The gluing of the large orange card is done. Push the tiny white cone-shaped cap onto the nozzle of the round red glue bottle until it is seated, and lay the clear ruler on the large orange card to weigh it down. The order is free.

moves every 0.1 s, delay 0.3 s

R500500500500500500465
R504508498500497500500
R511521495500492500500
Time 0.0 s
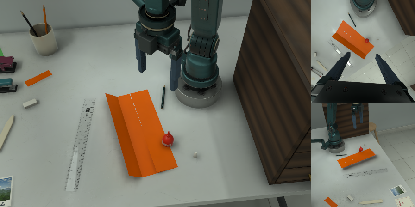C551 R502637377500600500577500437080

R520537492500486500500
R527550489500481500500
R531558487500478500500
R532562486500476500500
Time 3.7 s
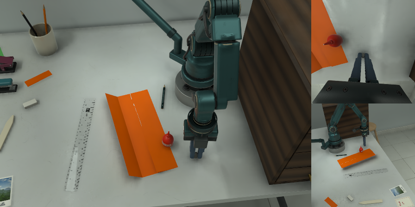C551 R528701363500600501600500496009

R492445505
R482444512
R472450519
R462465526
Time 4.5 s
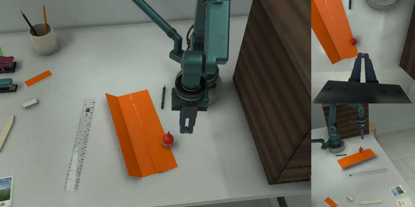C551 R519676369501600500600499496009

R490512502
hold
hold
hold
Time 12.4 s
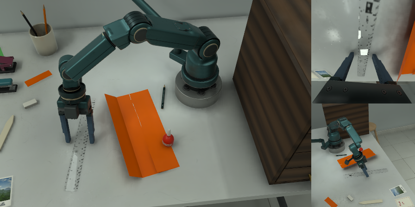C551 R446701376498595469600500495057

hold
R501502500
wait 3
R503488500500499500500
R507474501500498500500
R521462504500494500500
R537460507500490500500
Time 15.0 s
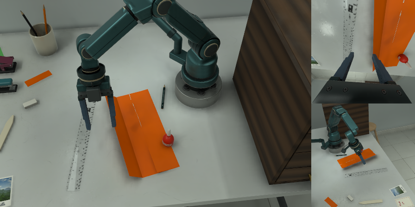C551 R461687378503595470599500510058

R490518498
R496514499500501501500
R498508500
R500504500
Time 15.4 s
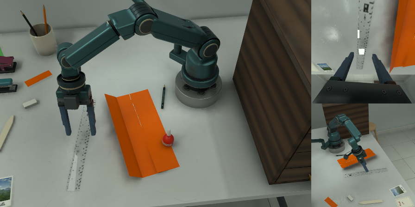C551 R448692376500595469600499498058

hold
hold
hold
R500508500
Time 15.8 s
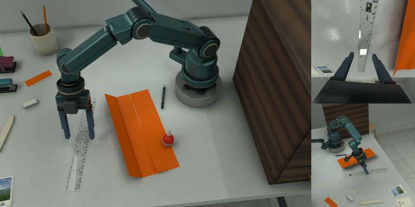C551 R447696376499595469600500497058

R500515500
R500518500
R500516500
hold
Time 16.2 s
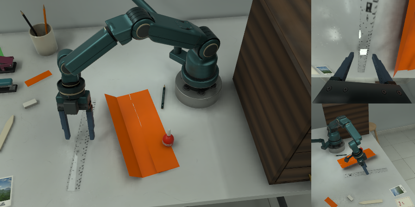C551 R447697376499595469600500497058

hold
hold
hold
R501502500500500500469
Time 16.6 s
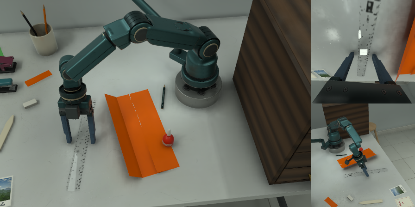C551 R447701375499595469600500497057

hold
hold
hold
hold
hold
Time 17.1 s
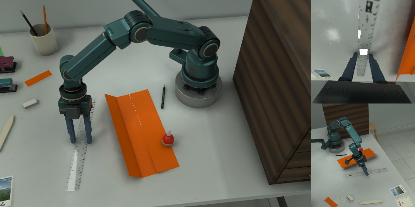C551 R447701376499595469600500497035

R502488501
R506474501500498500500
R520462504500494500500
R537460507500490499500
R553469510500487499500
R562480512500486499500
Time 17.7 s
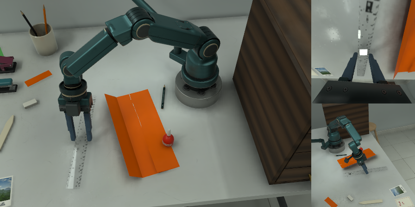C551 R448697376499595469600500498035

R568491513500485499500
R570499514501485500500
R569507514501486499500
R564514514501487499500
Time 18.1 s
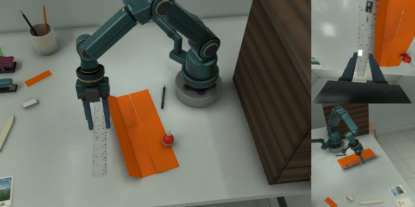C551 R465687379503595469599500511035

R551519511500491499500
R536521509
R521519506
R512515504
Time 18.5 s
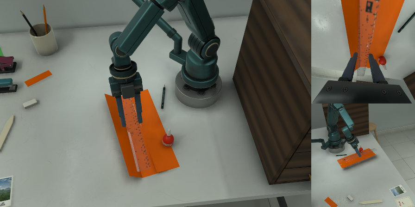C551 R486689383508595470596500526035

hold
hold
hold
hold
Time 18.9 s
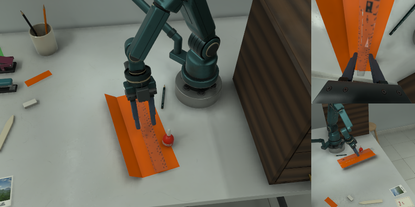C551 R494695385509595470596500529035

R501507500
R501513500
R500516500
R500513500
R500508500
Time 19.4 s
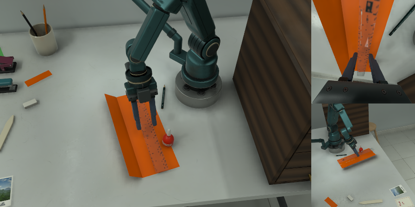C551 R494696385509595470596500529035

R500504500
hold
hold
hold
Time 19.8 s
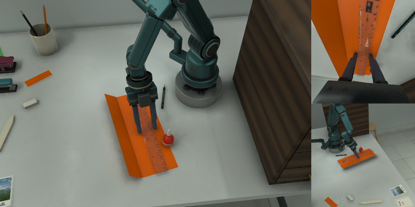C551 R494701385509595470596500529035

R500500500500500500510
R500500500500500500508
R500497500
R500485500
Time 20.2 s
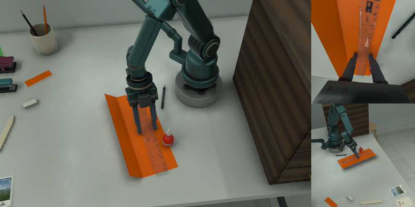C551 R494701385509595471596500529035

R500470500
R500452499
R500441500
R500440501
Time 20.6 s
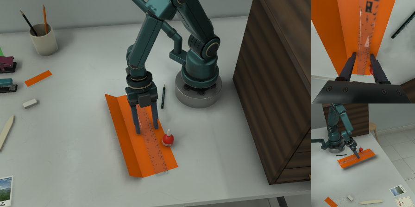C551 R494700385509595470596500529043

R500446502
R500464501
R500481501
R500493500
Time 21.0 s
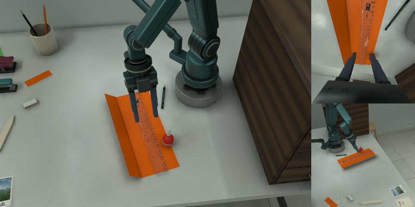C551 R494683384509595470596500529043

hold
hold
hold
hold
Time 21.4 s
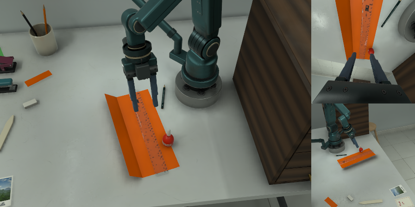C551 R494674385509595471596500529043

hold
hold
hold
hold
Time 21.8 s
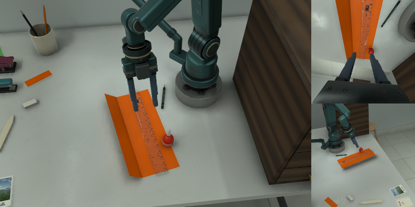C551 R494673385509595470596500529043

hold
hold
hold
hold
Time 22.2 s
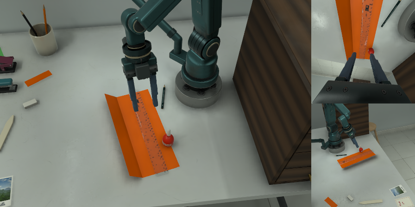C551 R494673385509595470596500529043

done
